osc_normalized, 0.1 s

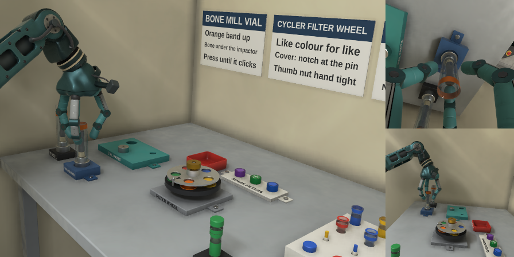R 462 -39 944, 0 0 -100, -86 51 0, 39, tips 0 -28 152, 24 14 152, -24 14 152. Camera -219 -657 1230, 86 43 -28, 46 -89 5

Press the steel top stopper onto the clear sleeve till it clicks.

[0.001, 0.000, 0.056, 0.000, 0.000, 0.000, 0.46, 0.000, 0.000, 0.000, 0.000, 0.000, 0.000, 0.000, 0.000, 0.000]
